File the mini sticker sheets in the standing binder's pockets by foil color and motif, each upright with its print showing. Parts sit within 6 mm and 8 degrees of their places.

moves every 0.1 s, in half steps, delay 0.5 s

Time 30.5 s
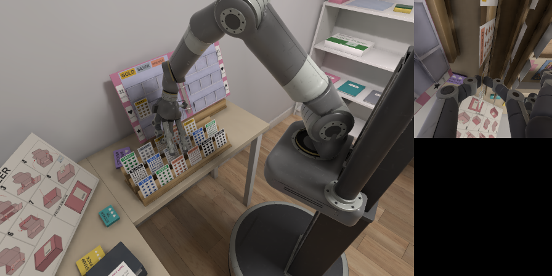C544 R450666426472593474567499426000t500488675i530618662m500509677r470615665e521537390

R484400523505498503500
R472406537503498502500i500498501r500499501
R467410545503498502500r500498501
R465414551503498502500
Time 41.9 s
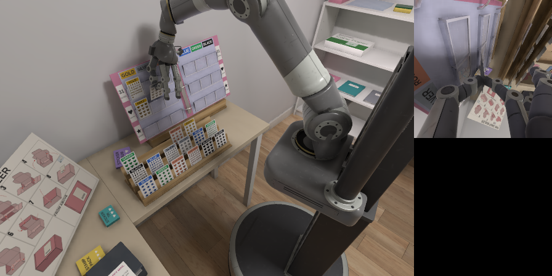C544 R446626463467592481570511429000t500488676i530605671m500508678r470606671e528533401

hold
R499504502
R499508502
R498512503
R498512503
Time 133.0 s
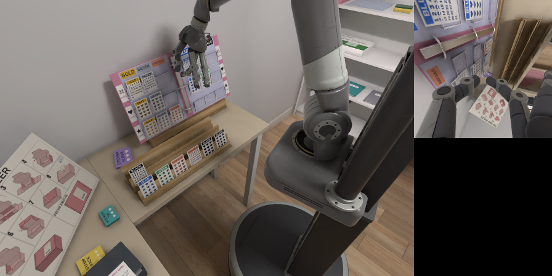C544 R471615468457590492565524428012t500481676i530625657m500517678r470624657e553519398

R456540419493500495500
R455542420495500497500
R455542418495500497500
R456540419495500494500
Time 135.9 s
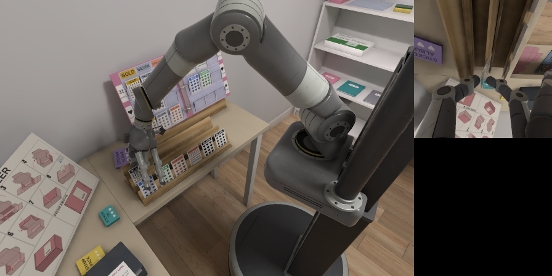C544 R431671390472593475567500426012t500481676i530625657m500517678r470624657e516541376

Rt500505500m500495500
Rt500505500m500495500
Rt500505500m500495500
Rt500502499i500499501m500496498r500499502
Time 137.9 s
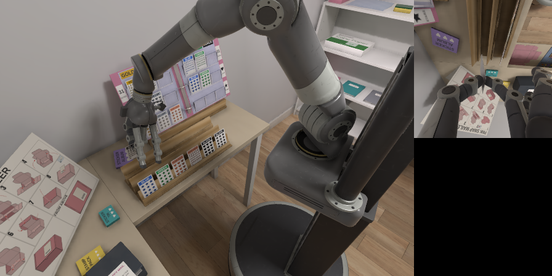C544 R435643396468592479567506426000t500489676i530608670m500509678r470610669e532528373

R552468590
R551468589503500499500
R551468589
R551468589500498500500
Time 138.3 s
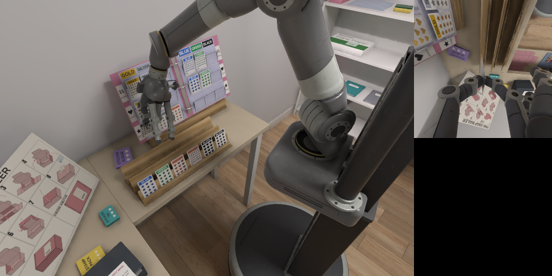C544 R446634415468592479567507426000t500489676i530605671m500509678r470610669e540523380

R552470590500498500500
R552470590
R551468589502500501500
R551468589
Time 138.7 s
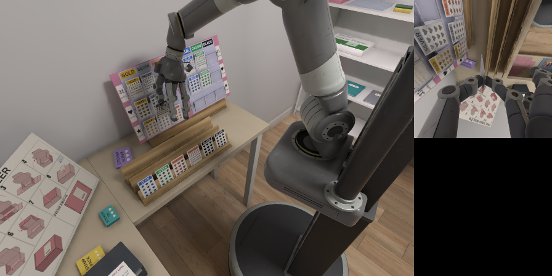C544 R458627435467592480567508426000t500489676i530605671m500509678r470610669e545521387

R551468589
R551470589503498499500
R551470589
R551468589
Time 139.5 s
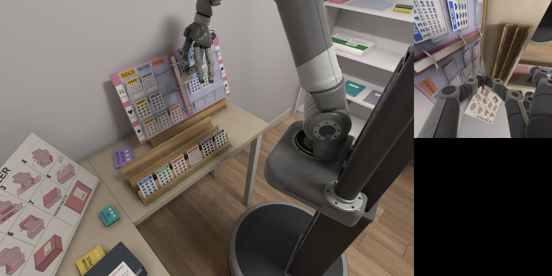C544 R481613474467592481568509428000t500489676i530605671m500509678r470611669e546523402

R552468590502500501500
R551472589
R545482590502498501500
R536496588
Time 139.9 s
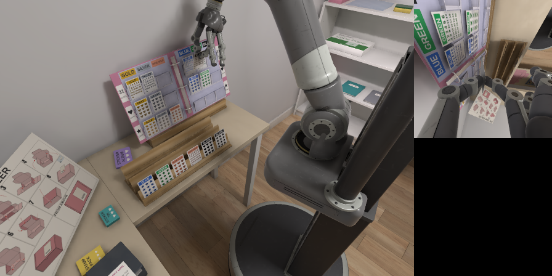C544 R493606493467592481569510428000t500489676i530605671m500509678r470611669e544527413

R514520568501500503500
R493538541
R485534519
R490520508
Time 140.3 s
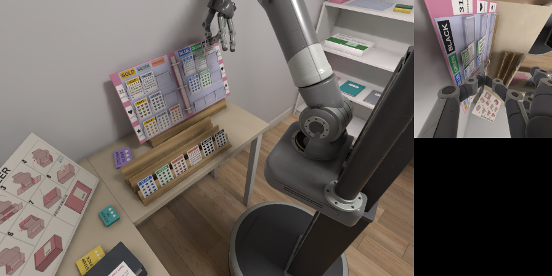C544 R504599513467592481569511428000t500489676i530605671m500509678r470611668e545534429

R498508503
hold
hold
hold
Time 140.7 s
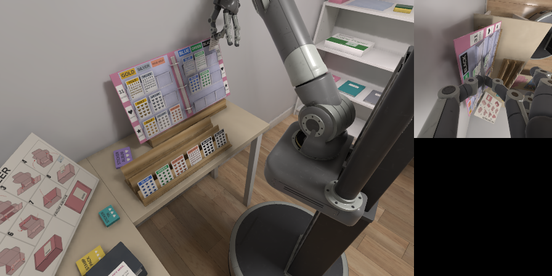C544 R509602528466592481570511429000t500489676i530605671m500509678r470611668e547544443

hold
R497504501
R495510504498498499500
R497514505
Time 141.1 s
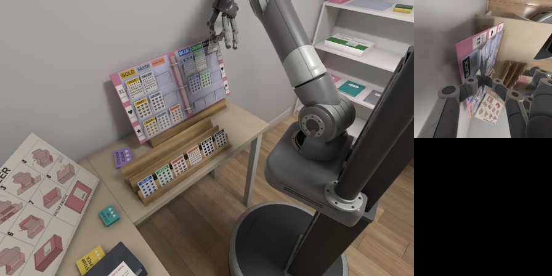C544 R507605529466592481569511429000t500489676i530605671m500509678r470611668e546546444

R498512503
R500512500
R498512499502500501500
R501512498510500510500
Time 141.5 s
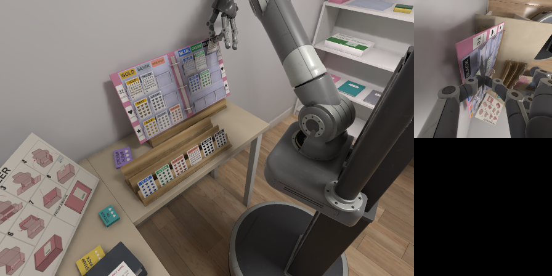C544 R507605529466592481569511429000t500489676i530605671m500509678r470611668e546546444

R506510495521500519500
R505504493527500524500
R499504502527500524500
R495506507522500520500
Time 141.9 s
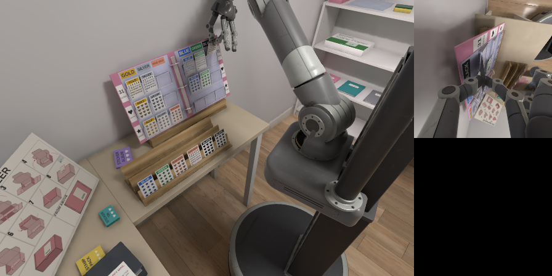C544 R507608530466592481570511429000t500489676i530605671m500509678r470611668e545547446

R497506505519502515500
R496504502514502512500
R497502501508500506500
R499502502503500502500
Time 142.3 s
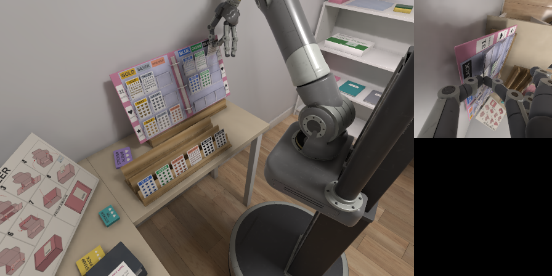C544 R507610530453588495567532433000t500489676i530605671m500509678r470611668e547539437

hold
hold
hold
R500500500t500503499m500496499r500502499
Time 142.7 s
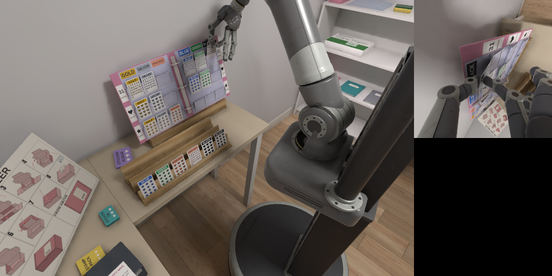C544 R506611531444583506562547437000t500488677i530605671m500509678r470611668e550533431

R501500498t500499500m500499500r500501500
Rt500498500m500502500
Rt500497500m500503500
Rt500497500m500504500
Rt500494499i500506497m500507499r500504497
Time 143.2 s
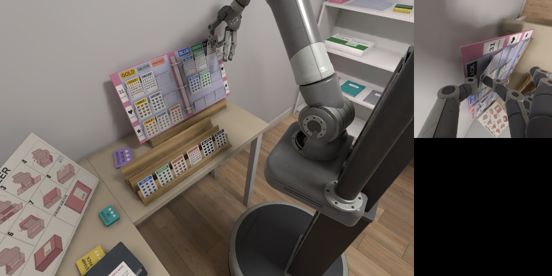C544 R506611531443582506562547438000t500488677i530605671m500510678r470611668e550532430

Rt500496499i500511493m500505499r500508494
Ri500513491m500503500r500510492
Ri500512491r500509492
Ri500509493r500508493
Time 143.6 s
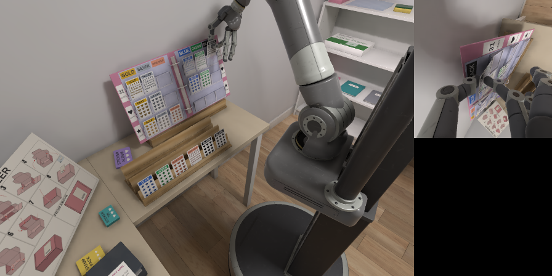C544 R506611531443582506562548438003t500485677i530605671m500512679r470611669e550532430

Ri500506495r500505496
R501498498
Ri500502498r500505496
Rr500504496
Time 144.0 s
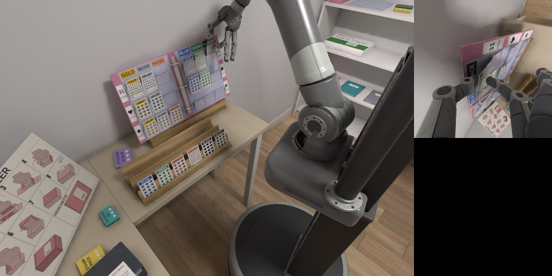C544 R506611531443582506562548438013t500481676i530616664m500517678r470617664e550532430

R501490498r500503497
R501474498r500503497
R510464490495502497500t500501500r500504496
R524460473490504490500
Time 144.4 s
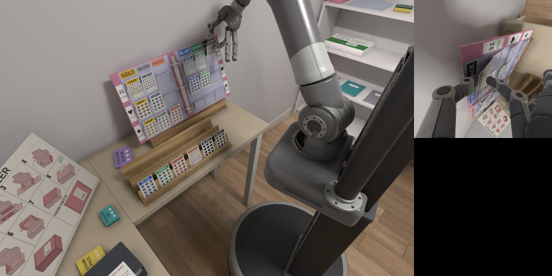C544 R506611530443582506562548438013t500481676i530623658m500517678r470621660e550532430

R532474450483504486500
R534496426480504484500r500505496
R522524415483504486500
R508546415488502489500r500503497
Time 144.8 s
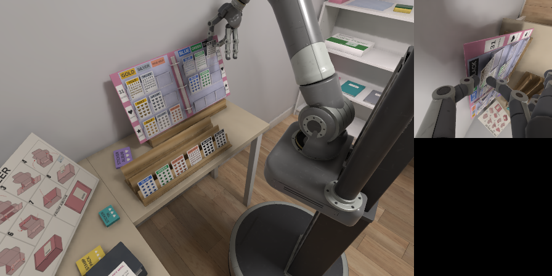C544 R506607530444582506562547437013t500481676i530624657m500517678r470622660e551531429

R499558417488500492500
R495562419488498492500
R495562419491498492500
R495562419491500492500
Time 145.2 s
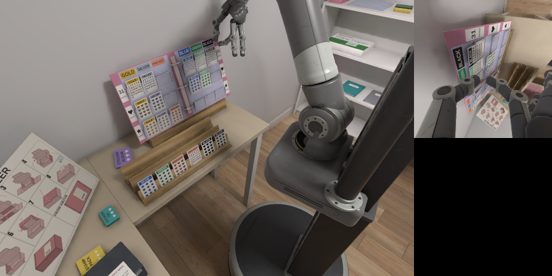C544 R513604517452588498564533430012t500482676i530624657m500517678r470624658e553527423

R495560419491500492500
R496562422491498492500
R495562419493498493500
R495560419493500493500
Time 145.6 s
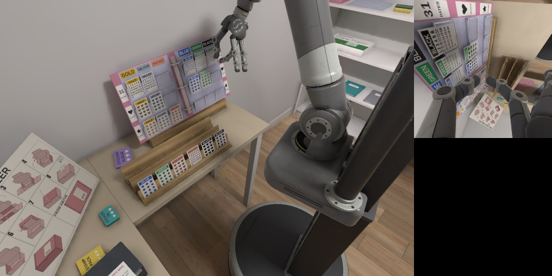C544 R513617499457590491565524428012t500482676i530624657m500517678r470625656e555523414

R495560419491500492500
R496560422491500492500
R494562421493500493500
R495560419493500493500
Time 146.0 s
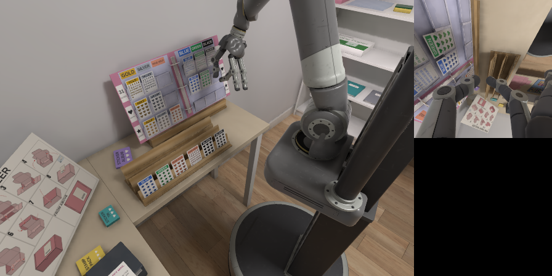C544 R512631481462591486566516427012t500482676i530624657m500517678r470625656e556520407

R497564423493500493500
R496570432492500494500
R496570449493500495500
R499560473
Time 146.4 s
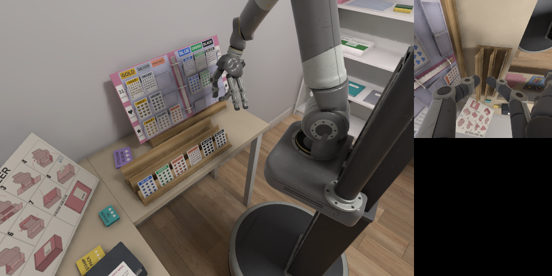C544 R510644463467592481567509426012t500482676i530624657m500517678r470625656e555519403

R501544488
R499526497
R500512500
hold
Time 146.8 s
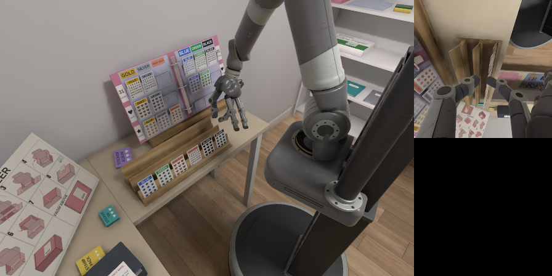C544 R509659447471593476567501426012t500482676i530624657m500517678r470625656e551520401

hold
hold
R506516495498500499500
R510532490
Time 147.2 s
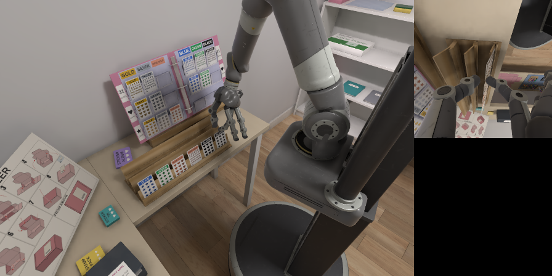C544 R509668445472593475567500426012t500482676i530624657m500517678r470625656e544524405

R510538490
R511534491
R507520493
R502508497
hold
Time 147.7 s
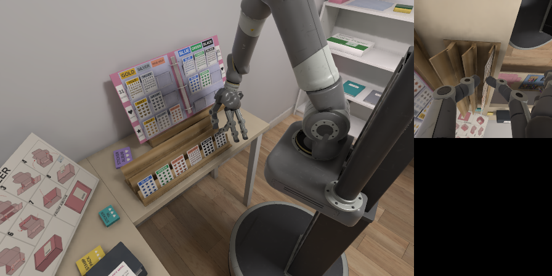C544 R510671444472593475567500426012t500482676i530624657m500517678r470625656e543525406

Rt500505500m500495500
Rm500494500
Rt500505500
Rt500505500m500494500
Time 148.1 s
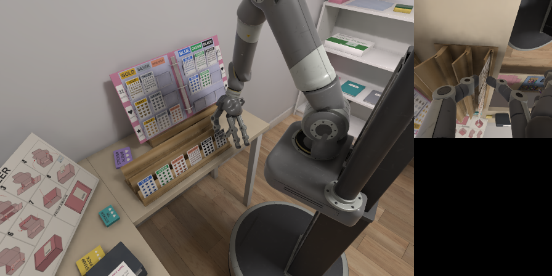C544 R512676442472593475567500426012t500482676i530624657m500517678r470625656e539528409

R500496500t500505500m500494500
R499484502t500503499i500499501m500495498r500498502
R498470503t500504498i500496504m500494497r500493506
R498458503i500494505m500494496
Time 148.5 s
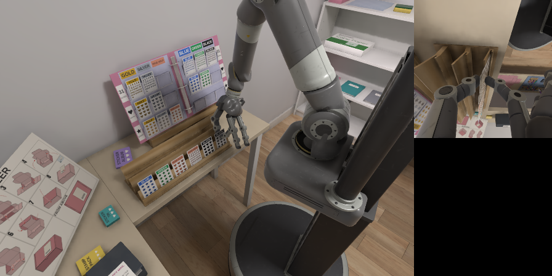C544 R512677442472593475567500426004t500485676i530624657m500513678r470625656e539528409

R499448502502500501500t500506498i500492506m500492497r500492506
R499430502503500502500i500492506r500492506
R501414506503500502500t500505499i500492505r500492506
R505414525504498505500i500494504r500492505
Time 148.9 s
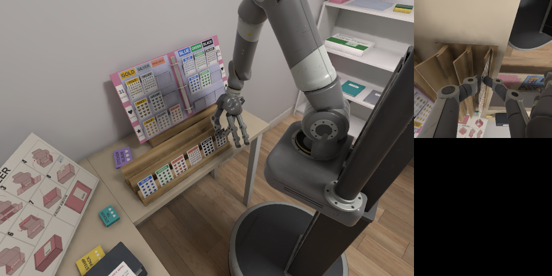C544 R512674442472593475567500426000t500488676i530624657m500510679r470624657e540527408

R507424549504498505500i500494504r500493505
R509448574503498502500
R512470591502498501500i500496503r500497502
R512484598502498501500i500496503
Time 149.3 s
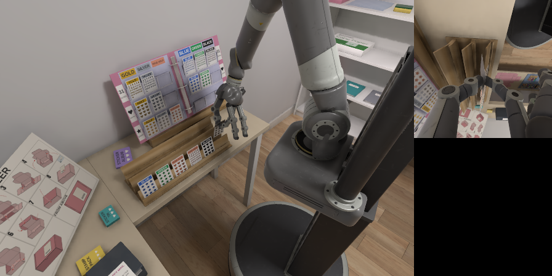C544 R511661443471593477567502426000t500490676i530615664m500509678r470615665e549521401

R513486601
R515486601503498502500
R514488600
R512488598503498502500
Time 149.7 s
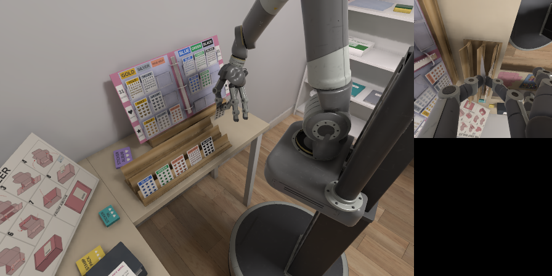C544 R513646455469593479568506427000t500490676i530609668m500509678r470607670e560517398

R514486600
R514486600503500502500
R512490598505500503500
R506504594
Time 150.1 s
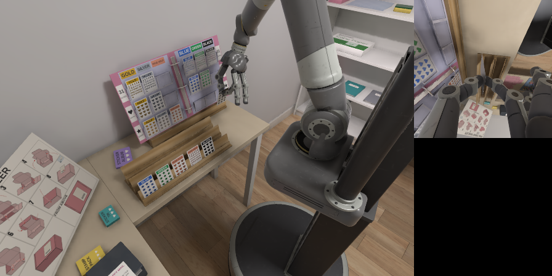C544 R517643477468593480569508428000t500490676i530606671m500509678r470606671e551522409

R499520587503498502500
R491534562
R486538534
R488528514
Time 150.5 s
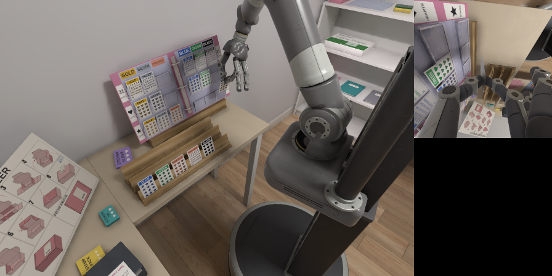C544 R520640499468593481569509429000t500490676i530605671m500509678r470606671e546530423

R493516507502502501500
R496506502
hold
hold
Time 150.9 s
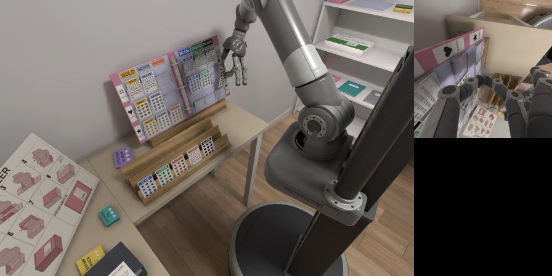C544 R519645516467592481570511430000t500490676i530605671m500509678r470606671e543541437

hold
hold
R499506502
R495510504
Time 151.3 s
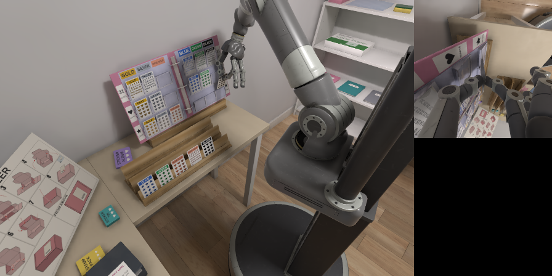C544 R518648517466592482570511429000t500490676i530605671m500509678r470606671e542544440

R495512504
R496512502
R499514502
R499514502503500502500
R502512497512500511500
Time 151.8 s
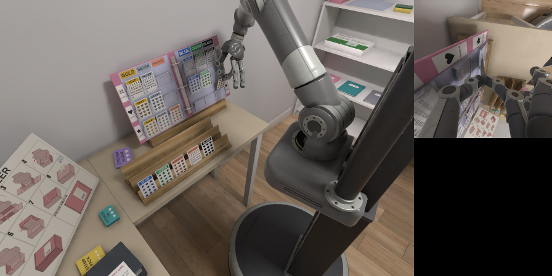C544 R518649517466592482570511429000t500490676i530605671m500509678r470606671e542544440

R506510492521500519500
R503508495526502523500
R498504503526502523500
R497506505522500520500
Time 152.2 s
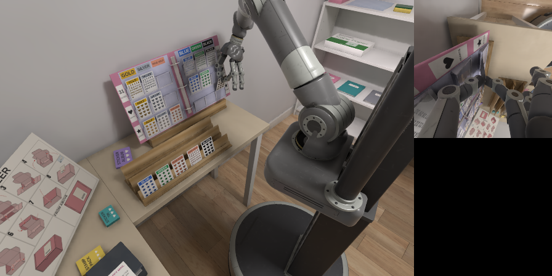C544 R517652518466592482570512429000t500490676i530605671m500509678r470606671e541546441

R498506506519500515500
R498504503512500511500
R499502502507500507500
hold
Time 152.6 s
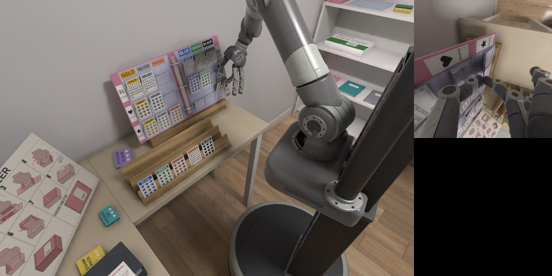C544 R517654518453588497566533432000t500490676i530605671m500509678r470606671e545540437

R498500499502500501500
hold
hold
hold
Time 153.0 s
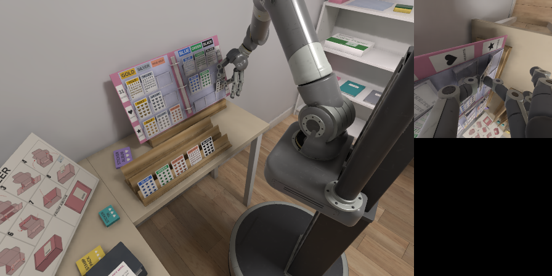C544 R516654519444583507562547437000t500488677i530605671m500509678r470606671e549537436

hold
hold
R497502501
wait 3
Rt500505498m500494498
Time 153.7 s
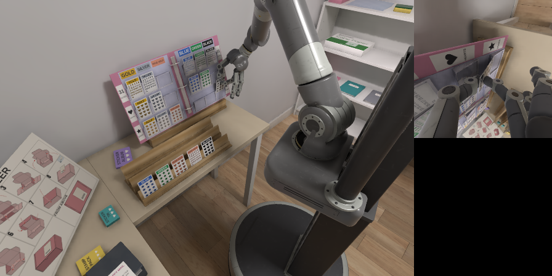C544 R516654519443582508562548438000t500488677i530605671m500510678r470606671e550536436

R500500500t500502499m500498499
Rt500499500m500501500
R501500498t500498500m500502500
Rt500497500m500503500
Rt500496500m500504500
Rt500493499i500509494m500506500r500509494
Rt500495499i500514490m500504500r500514491
Rt500498499i500515490r500515489
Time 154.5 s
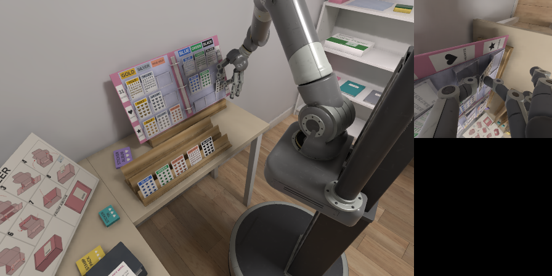C544 R516655519443582508562548438001t500487677i530605671m500511679r470606671e550536436

Ri500511492r500510492
Ri500507495r500506495
R500498500i500503497r500504497
R501498498
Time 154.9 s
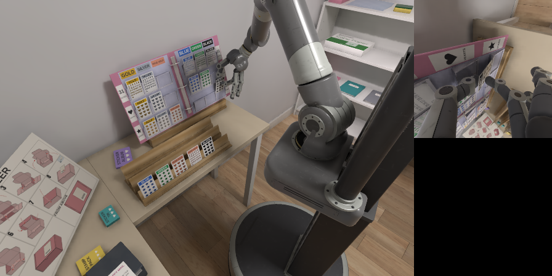C544 R516655519443582508562548438010t500482677i530609669m500516679r470610668e550536436

Ri500502498r500501499
R501496498i500503497
R501484498i500503497
R504468498498500499500i500505496r500502498
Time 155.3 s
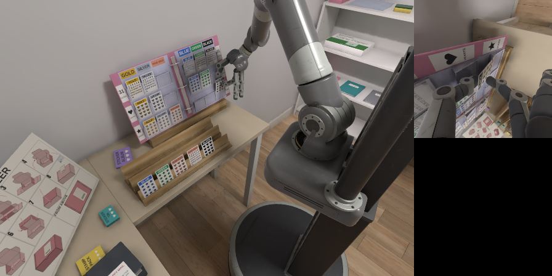C544 R516655519443582508562548438013t500481676i530624658m500517679r470623658e550536436

R516462484492502494500
R528464463484504489500i500505496
R528472439480504486500i500504496
R517484419480504484500i500502498
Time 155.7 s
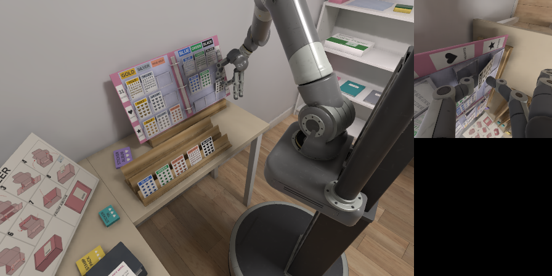C544 R516654518443582508562548438013t500481676i530621661m500517679r470623659e550536436

R494500411483502486500
R474512407486500488500
R466518406490500490500
R466518406491498492500
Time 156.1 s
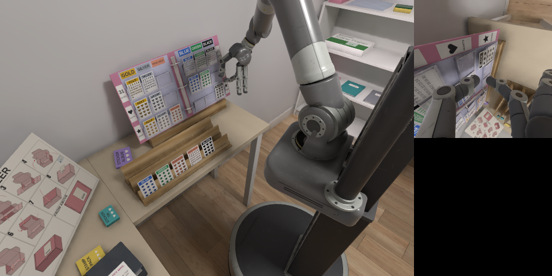C544 R520646513448585502563540433013t500481676i530624658m500517679r470623659e552532431

R467518407490498493500
R466518408488500492500
R466518408490500490500
R464518407491498492500
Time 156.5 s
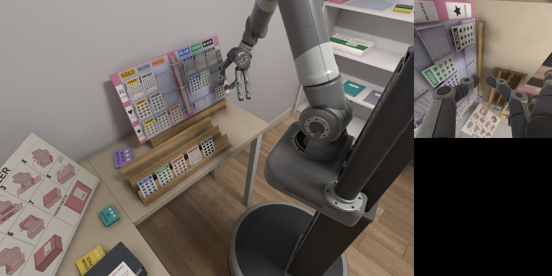C544 R518647493456590494564526428013t500481676i530625656m500517679r470623659e552526420

R466518408491498492500
R466518408490500493500
R466516408490500493500
R466518408491500492500
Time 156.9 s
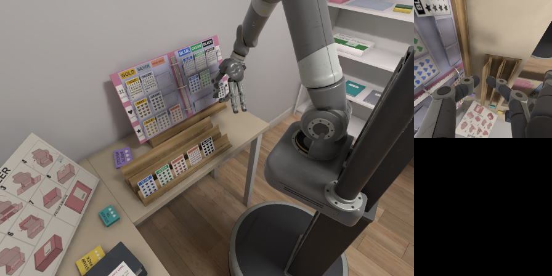C544 R510651472461591487566517426013t500481676i530625657m500517679r470623659e552522410

R467528414491500492500
R470538423492500494500
R481546450
R493546475498498499500
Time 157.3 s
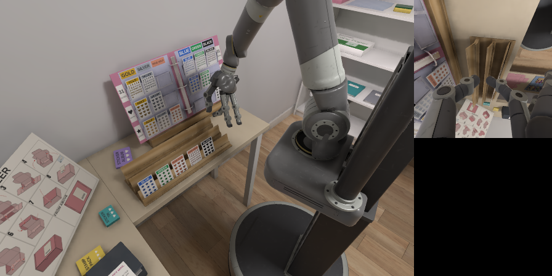C544 R503655452467592481566509426013t500481676i530625657m500517679r470623659e552520402

R498532492
R500518500
hold
hold
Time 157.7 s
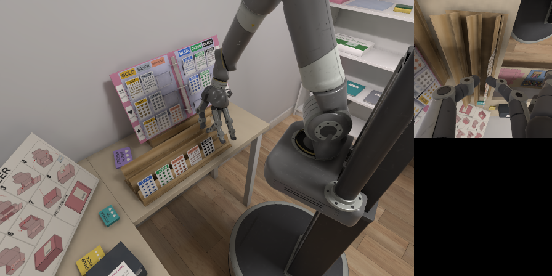C544 R496662434472593476567501425013t500481676i530625657m500517679r470623659e548521397

hold
hold
hold
hold
